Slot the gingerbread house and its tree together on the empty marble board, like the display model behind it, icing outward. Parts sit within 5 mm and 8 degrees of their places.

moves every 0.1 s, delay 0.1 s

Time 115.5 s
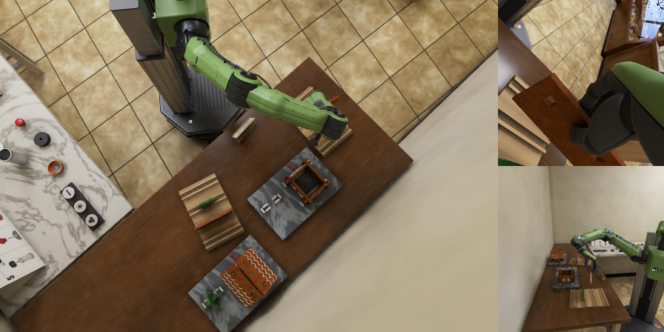C581 R567797344539590520447505584003t517542622i522561623m504558621r488570622e498749341

R494488478508515496500
R494492477509515497500
R495497478509514498500
R496500479509513499500
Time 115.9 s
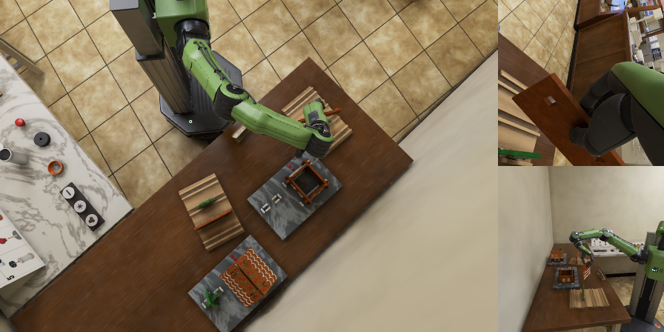C581 R565793335548585521467495594003t517542622i522561623m504558621r488570622e489754333

R497503482508511500500
R498505485506510500500
R499505488505507500500
R498504491504505500500
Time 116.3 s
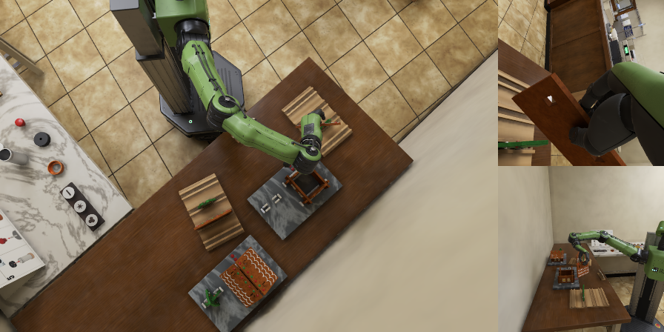C581 R564794328551583522481486597003t517542622i522561623m504558621r488570622e486758329

hold
R500501499
hold
hold
